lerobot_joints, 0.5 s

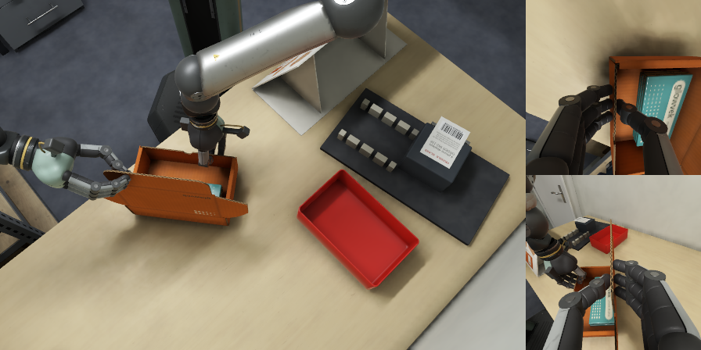R joints 68 15 -62 57 -62 27 119, 638 104 1078, -8 90 -42, 99 12 5, 0, tips 0 -10 145, 23 8 147, 0 7 147, -23 7 146. L joints 86 43 -112 111 -64 -19 -23, 481 211 884, 14 1 -99, 99 3 14, 0, tips 0 9 144, 23 -9 146, 0 -7 147, -23 -6 146. Torso joints 821. Base. Camera 848 434 1838, -34 -9 -94, -23 97 -1
{"right_j1.pos": 68.3, "right_j2.pos": 15.2, "right_j3.pos": -62.3, "right_j4.pos": 57.3, "right_j5.pos": -62.4, "right_j6.pos": 27.1, "right_j7.pos": 119.3, "right_grip.pos": 0, "right_thumb_x.pos": 0.0, "right_thumb_y.pos": -9.9, "right_thumb_z.pos": 144.9, "right_index_x.pos": 23.0, "right_index_y.pos": 7.6, "right_index_z.pos": 146.7, "right_middle_x.pos": 0.0, "right_middle_y.pos": 7.3, "right_middle_z.pos": 146.5, "right_ring_x.pos": -23.0, "right_ring_y.pos": 7.1, "right_ring_z.pos": 146.4, "left_j1.pos": 86.3, "left_j2.pos": 42.8, "left_j3.pos": -112.5, "left_j4.pos": 110.7, "left_j5.pos": -64.3, "left_j6.pos": -18.9, "left_j7.pos": -22.6, "left_grip.pos": 0, "left_thumb_x.pos": 0.0, "left_thumb_y.pos": 8.5, "left_thumb_z.pos": 144.2, "left_index_x.pos": 23.0, "left_index_y.pos": -9.2, "left_index_z.pos": 146.1, "left_middle_x.pos": 0.0, "left_middle_y.pos": -7.4, "left_middle_z.pos": 146.6, "left_ring_x.pos": -23.0, "left_ring_y.pos": -6.1, "left_ring_z.pos": 146.0, "t1.pos": 820.7, "forward.pos": 0.0, "left.pos": 0.0, "turn_left.pos": 0.0}

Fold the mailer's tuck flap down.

{"right_j1.pos": 60.7, "right_j2.pos": 22.0, "right_j3.pos": -59.3, "right_j4.pos": 74.0, "right_j5.pos": -52.5, "right_j6.pos": 17.8, "right_j7.pos": 111.2, "right_grip.pos": 0, "right_thumb_x.pos": 0.0, "right_thumb_y.pos": 11.1, "right_thumb_z.pos": 133.9, "right_index_x.pos": 23.0, "right_index_y.pos": -5.4, "right_index_z.pos": 140.7, "right_middle_x.pos": 0.0, "right_middle_y.pos": -3.7, "right_middle_z.pos": 141.5, "right_ring_x.pos": -23.0, "right_ring_y.pos": -1.9, "right_ring_z.pos": 141.5, "left_j1.pos": 86.2, "left_j2.pos": 42.8, "left_j3.pos": -112.5, "left_j4.pos": 110.7, "left_j5.pos": -64.3, "left_j6.pos": -19.0, "left_j7.pos": -22.6, "left_grip.pos": 0, "left_thumb_x.pos": 0.0, "left_thumb_y.pos": -7.2, "left_thumb_z.pos": 136.4, "left_index_x.pos": 23.0, "left_index_y.pos": -0.1, "left_index_z.pos": 142.4, "left_middle_x.pos": 0.0, "left_middle_y.pos": 1.3, "left_middle_z.pos": 142.8, "left_ring_x.pos": -23.0, "left_ring_y.pos": -2.9, "left_ring_z.pos": 145.2, "t1.pos": 820.7, "forward.pos": 0.0, "left.pos": 0.0, "turn_left.pos": 0.0}
